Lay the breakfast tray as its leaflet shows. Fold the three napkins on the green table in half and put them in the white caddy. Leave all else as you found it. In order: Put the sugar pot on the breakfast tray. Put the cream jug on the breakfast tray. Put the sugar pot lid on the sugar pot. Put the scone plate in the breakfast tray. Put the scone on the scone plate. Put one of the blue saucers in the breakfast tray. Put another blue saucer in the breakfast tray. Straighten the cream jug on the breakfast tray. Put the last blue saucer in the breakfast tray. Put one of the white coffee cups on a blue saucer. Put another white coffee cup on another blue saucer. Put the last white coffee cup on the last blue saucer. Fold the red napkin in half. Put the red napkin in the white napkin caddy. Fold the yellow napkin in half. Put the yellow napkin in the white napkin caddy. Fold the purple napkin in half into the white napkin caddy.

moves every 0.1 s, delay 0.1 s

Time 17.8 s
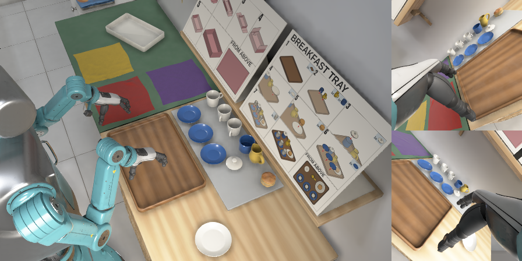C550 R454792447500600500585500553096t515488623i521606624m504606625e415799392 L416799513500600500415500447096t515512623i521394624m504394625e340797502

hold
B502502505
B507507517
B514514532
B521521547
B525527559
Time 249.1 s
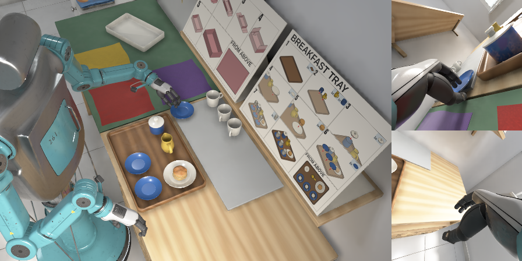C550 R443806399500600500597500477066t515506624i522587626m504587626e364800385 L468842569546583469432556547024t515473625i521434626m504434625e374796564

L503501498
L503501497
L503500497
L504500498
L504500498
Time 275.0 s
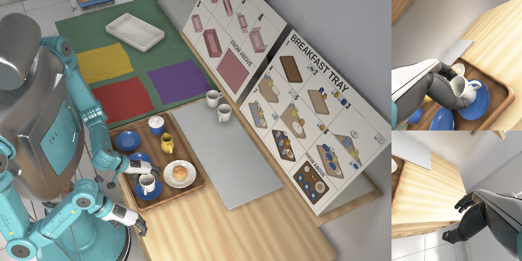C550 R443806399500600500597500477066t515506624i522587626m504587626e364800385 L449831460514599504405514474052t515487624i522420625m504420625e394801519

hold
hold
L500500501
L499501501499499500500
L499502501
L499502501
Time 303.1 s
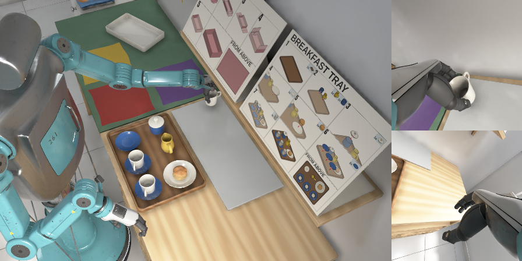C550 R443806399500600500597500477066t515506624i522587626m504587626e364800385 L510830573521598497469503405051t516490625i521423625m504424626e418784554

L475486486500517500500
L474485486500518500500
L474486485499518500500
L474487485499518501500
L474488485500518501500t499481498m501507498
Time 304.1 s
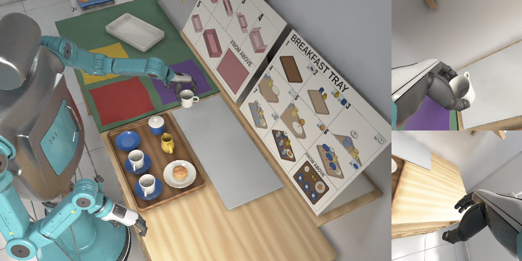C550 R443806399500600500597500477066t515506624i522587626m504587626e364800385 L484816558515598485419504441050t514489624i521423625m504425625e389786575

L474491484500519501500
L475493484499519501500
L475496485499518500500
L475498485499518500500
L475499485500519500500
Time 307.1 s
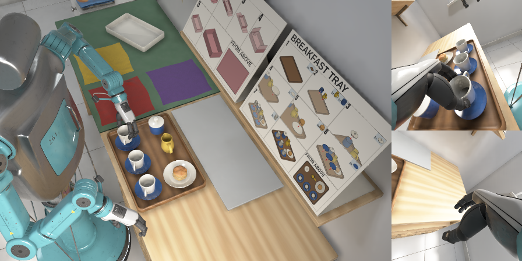C550 R443806399500600500597500477066t515506624i522587626m504587626e364800385 L422831519488598482426503567050t516490625i521423625m504425625e362765594

hold
hold
L500500500
L500502500
hold
hold
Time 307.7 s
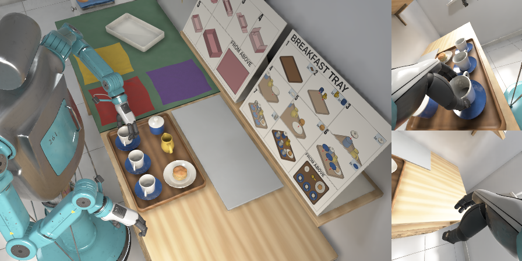C550 R443806399500600500597500477066t515506624i522587626m504587626e364800385 L422832519488598482426503567050t516490625i521423625m504425625e362766593

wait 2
L501501500500500499500
hold
L502502500
L502502499
L501502499
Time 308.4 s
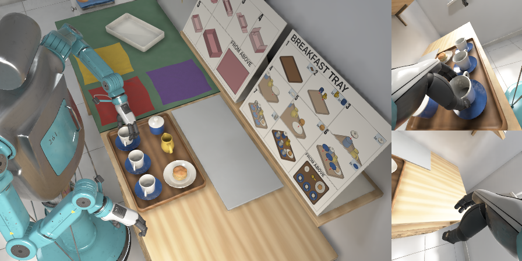C550 R443806399500600500597500477066t515506624i522587626m504587626e364800385 L423833519489598482426504567050t516490625i521423625m504425625e362766593

L500502500
hold
L500502500
L500502500
L500502500
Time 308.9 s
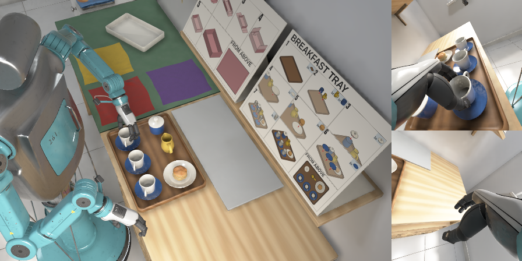C550 R443806399500600500597500477066t515506624i522587626m504587626e364800385 L423834519489598482426504567050t516490625i521423625m504425625e363767593

L500502500
L500502500
L500502500
L500502500
L499503500
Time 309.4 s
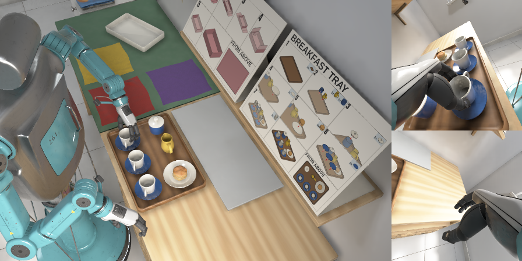C550 R443806399500600500597500477066t515506624i522587626m504587626e364800385 L423835518489598482426504567050t516489625i521423625m504425625e363768592

L500500500
hold
L500500500
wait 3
Lt501487499i499508499m500504499
Lt500496500i500502500m500501500
Lt500501500i500499500m500499500
Lt500501500i500499500m500499500
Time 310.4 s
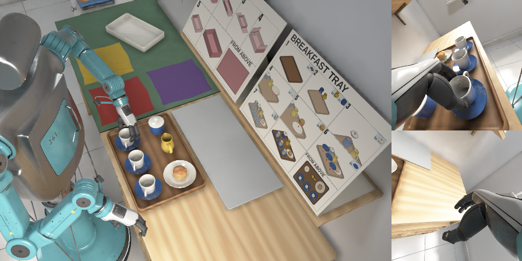C550 R443806399500600500597500477066t515506624i522587626m504587626e364800385 L423835518489598482426504567052t516490625i521422625m504425626e363768592

Lt500502500i500498500m500498500
Lt500502500i500498500m500498500
Lt500506500i500492500m500492500
Lt500510500i500488500m500485500
Lt499509500i500487500m500485500
Lt499504500i500492500
hold
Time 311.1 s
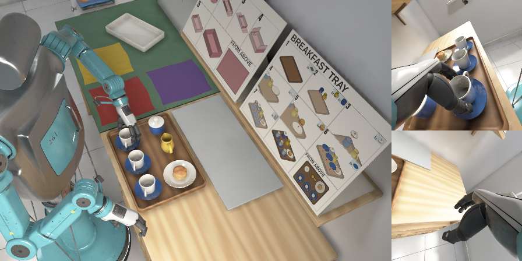C550 R443806399500600500597500477066t515506624i522587626m504587626e364800385 L423835518489598482426504567076t516501625i521409626m504410626e363768592

hold
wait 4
L500499500
L500498500
L499497501
L499494501
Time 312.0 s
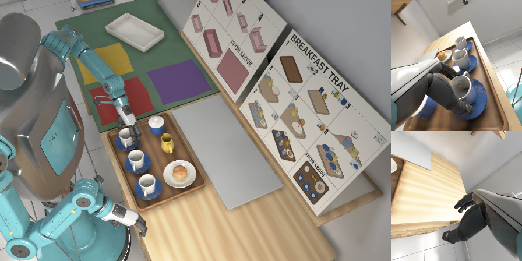C550 R443806399500600500597500477066t515506624i522587626m504587626e364800385 L423834518489598482426504567080t515501625i521406626m504406626e363767592

L500490501
L501487501
L502486501500499500500
L504486501501496499500
L506487502502492498500
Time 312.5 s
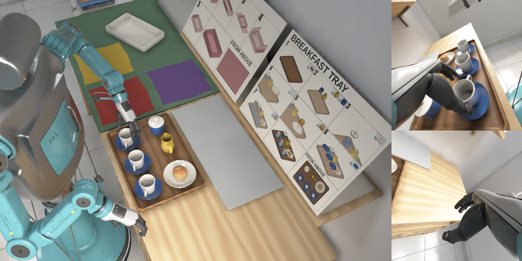C550 R443806399500600500597500477066t515506624i522587626m504587626e364800385 L423829519489598482425504567080t515501625i521406626m504406626e363764594

L510489503503489498500
L512490503504487497500
L514490503505485497500
L514490503505485497500
L513491503504486498500
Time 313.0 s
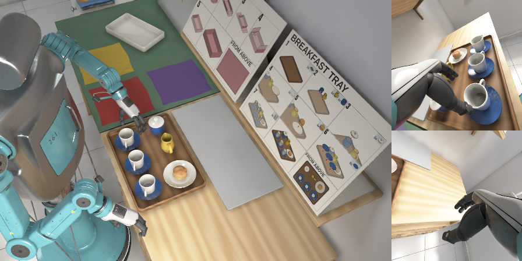C550 R443806399500600500597500477066t515506624i522587626m504587626e364800385 L429823521497599487413504549080t515501625i521406626m504406626e356772588

L512492502503488498500
L510495502503491499500
L507498501502494499500
hold
L501500500
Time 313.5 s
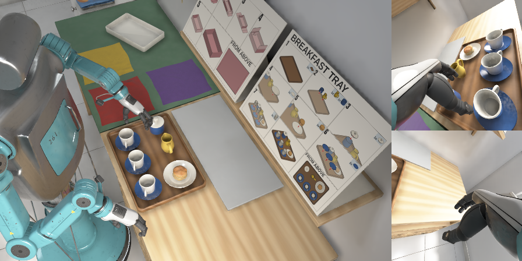C550 R443806399500600500597500477066t515506624i522587626m504587626e364800385 L435820522501600492406504534080t515501625i521406626m504406626e356780581

hold
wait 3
B499503503
B495510513
B490520525
B485531537
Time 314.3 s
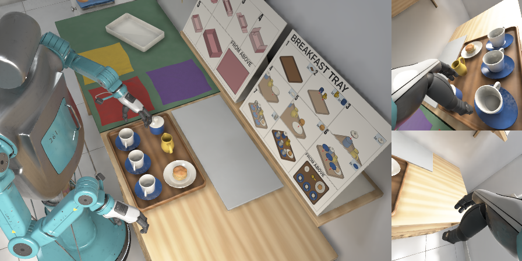C550 R444806404500600500598500480066t515506624i522587626m504587626e365800387 L433820527501600492405504531080t515501625i521406626m504406626e354780583

B480540548
B476547557
B473552564
B471555569
B469557572
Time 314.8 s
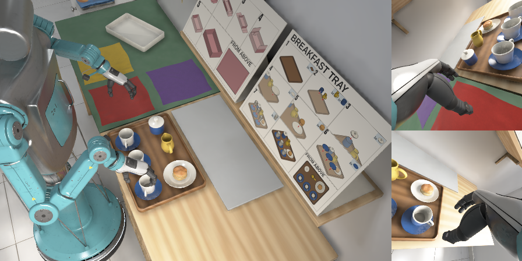C550 R446806451500600500600500500066t515506624i522587626m504587626e372800415 L410820568503600492401504511080t515501625i521406626m504406626e324780605

B469558573
B470557571
B472554567
B474548560
B478542552
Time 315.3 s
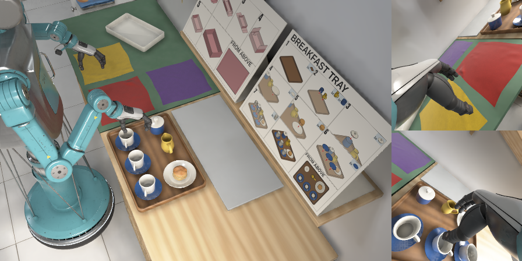C550 R435806509500600499596500527066t515506624i522587626m504587626e373800455 L369820613505600493401504485080t515501625i521406626m504406626e276780626

B483534542
B488525531
B492515519
B497506508
hold
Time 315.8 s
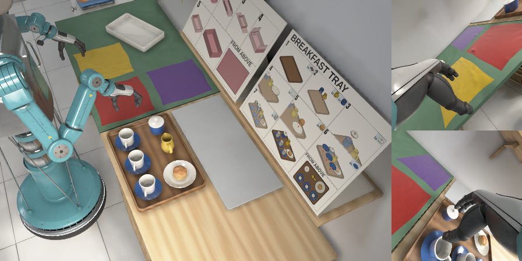C550 R424806535500600500592500538066t515506624i522587626m504587626e369800476 L346820629506600494404504473080t515501625i521406626m504406626e248780631

L501500499500500501500
hold
hold
R500501500 L500501500
R501507500e499507502 L501507500e500506499
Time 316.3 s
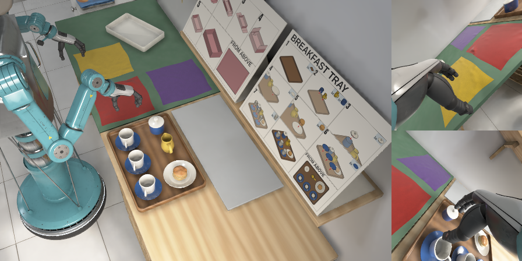C550 R425806534500600500592500538066t515506624i522587626m504587626e369800476 L347820629505600494404504473080t515501625i521406626m504406626e248780631

R500515500e498517504 L501516501e501515498
R500522500e498524505 L500525501499500501500e501521498
R500525500e498525504 L500528500499500502500e502522499
R500523500e498524504 L500527500e502521501
R500516500e500522505 L500520500500500501500e502518502
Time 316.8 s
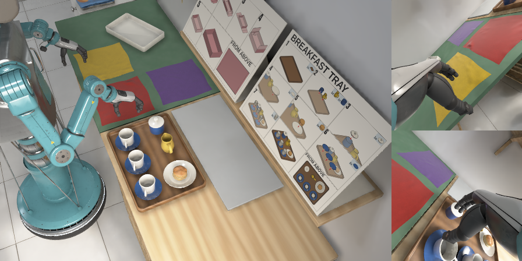C550 R425816534500600500592500538066t515506624i522587626m504587626e367808478 L347831629504600493404502473080t515501625i521406626m504406626e249788631

R500507500e501513505 L500510500e501510501
hold
hold
hold
R500501500
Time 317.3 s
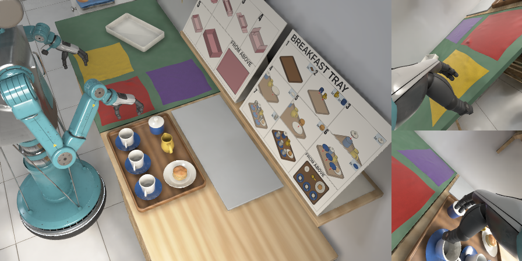C550 R425818534500600500592500538066t515506624i522587626m504587626e367814479 L347835629503600493404501473080t515501625i521406626m504406626e249792631

hold
R499501501t500505500i500495500m500495500 L502500499t500496500i500504500m500505500
R498502505 L507500496t500491500i500510500m500510500
R497505511t500505500m500495500 L515501492500499501500t500489500i500511500m500512500
R496508517t500505500i500495500m500496500 L525501488501497501500t500490500i500511500m500510500
R494511522500499500500i499497500m500498500 L533500484501497501500t500492500i500504500m500505500
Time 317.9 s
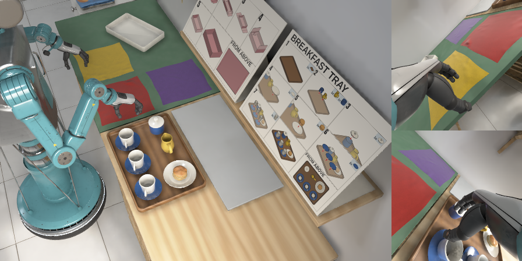C550 R424819536500600500592500538057t515511624i522583626m504582626e367814481 L350835628503600493404501472064t515494625i521414626m504415626e253796631

R492512526t500501500i500499500m500498500e501501508 L538499481501497501500t500498500i500503500m500503500
R492513527t500502500i500498500m500498500e505499505 L539500480501497501500t500498500
R492513527t500501500i500499500m500499500e504499507 L539500480502497500500i500503500m500502500
R492514525e505499505 L539500480502497500500t500500499i500501500m500500499
R493514522501499500500e506499503 L538499480501497501500t500499500
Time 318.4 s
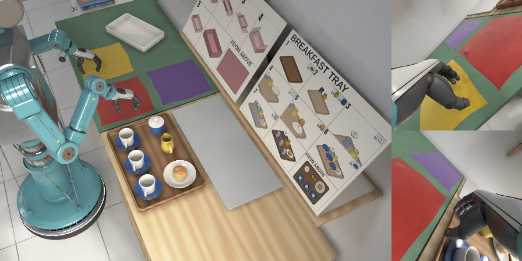C550 R420826549500600499592500539050t515515624i521579626m504579626e367815485 L368835618501600496406500467051t515487625i521420626m504421626e277811624

R495515517 L537500481501497501500t500499500m500499500
R496515514 L534501483501497500500
R496515512500499500500 L529503486501497500500
R497515511e499500501 L524506489501498500500e524499498
R497515509500499500500e503498497 L521508491501498500500e520496508
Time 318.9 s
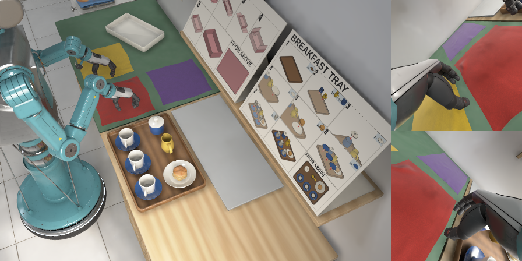C550 R418832557500600500592500540050t515515624i521579626m504579626e368815488 L385835610500600498408499462050t515486625i521421626m504420625e298816615

R498515507e505498495 L519509492e518495511
R498513506e504499496 L516508493501499500500e516497507
R499511504 L512508495501499500500e511499501
R500509502 L508508496e505500498
R500508500 L504509498
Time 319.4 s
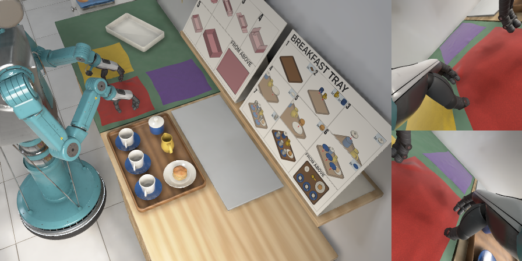C550 R416840562500600500591500541050t515515624i521579626m504579626e369814487 L396840606499600500409499459050t515486625i521421626m504420625e308814618

R500506499 L501508500
R500505500 L500506500
R500503500 L500503500
L500502500
hold
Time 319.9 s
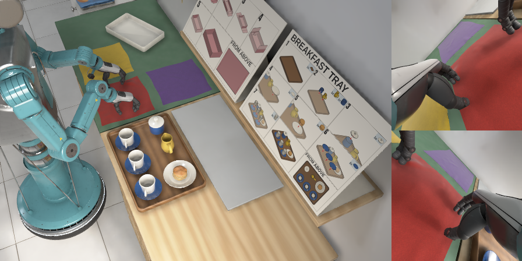C550 R416843562500600500591500541050t515515624i521579626m504579626e368815486 L397843605500600500409500459050t515486625i521421626m504420625e308814617

hold
hold
R500501500501499500500 L500501500
R500503500501499499500 L500503500501499499500
R500505500 L499504500501499498500
R500505500 L499504499
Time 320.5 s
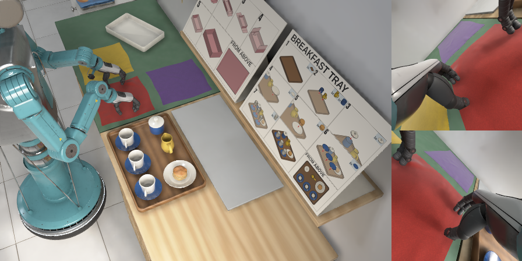C550 R416844562500600500591500542050t515515624i521579626m504579626e368815485 L397844605500600500409500459050t515486625i521421626m504420625e307814617

R500504500 L500504500
R500503500 L501504500
R500503500 L500503500
R500504500 L500504500
hold
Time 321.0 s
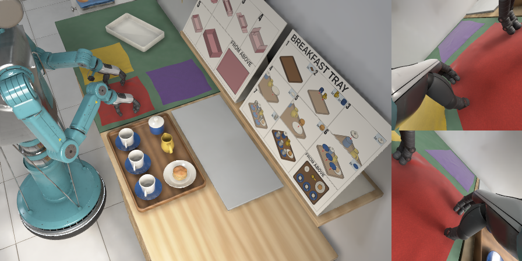C550 R417845562501600501591499542050t515515624i521579626m504579626e368815485 L397845605502600501409502458050t515486624i521421626m504420625e306815617

L500503500
Rt500499500m500500499
R499503500
Rm500501500
hold
Lt501499500
hold
Rt501499501
Rt501502500i500498500m500498500 Lt501497500i500503500m500502500
Rt501505500i500495500m500495500 Lt501495500i500505500m500505500
Ri500495500 Li500506500m500505500
Ri500495500m500495500 Li500506500m500505500
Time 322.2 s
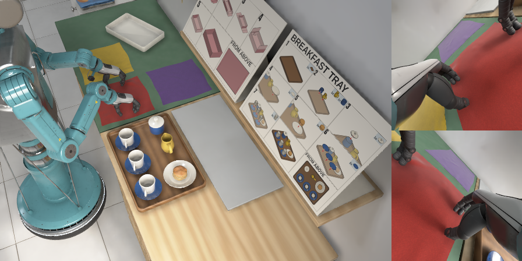C550 R416846562501600501591499542047t515515624i521577626m504578625e368815485 L397845605501600500409501458048t515486624i521423626m504422625e306815617

R501502500t501505500i500494500m500495500 Lt501495500i500506500m500505500
Ri500494500m500495500 Li500506500m500505500
R501503500t501500500i500494500m500495500 L501502501t501500500i500506500m500505500
Ri500494500m500495500 Li500507500m500505500
Ri500494500m500495500 Li500507500m500505500
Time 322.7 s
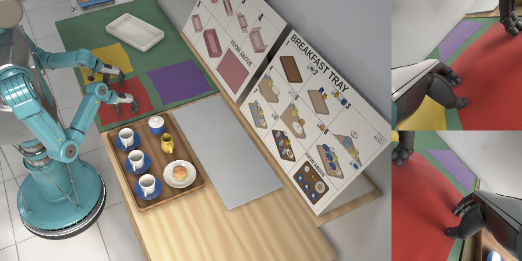C550 R416846562501600501591499542039t515516625i521570626m504571625e368815485 L397845605501600500409501458040t515485625i521431626m504429625e306815617

Ri500493500m500495500 Li500508499m500505500
R499502499i500493499m500495500 L499503500i500509499m500505500
R499503499500500500500m500495500 Lt500499500i500508499m500505500
Rt500501500i500497499m500495500 Li500506500m500505500
Rm500495500 L499503500i500506500m500505500
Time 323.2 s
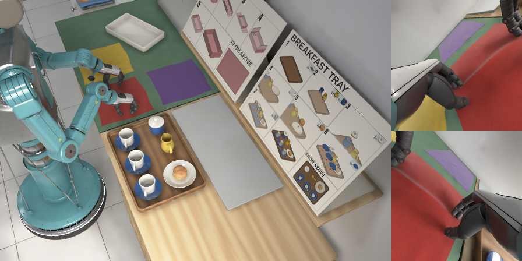C550 R417845562501600501591498542032t515516624i521562626m504563625e367815485 L397845605502600501409502458030t515485624i522442626m504438625e306815617

Rm500495500 Li500507500m500505500
Rm500495500 Lm500505500
Rm500494500 L499504499i499502499m500506500
Rm500494500 Li499501499m500506500
Rt500505500i500499500m500499499 L499503499i500499499m500506500
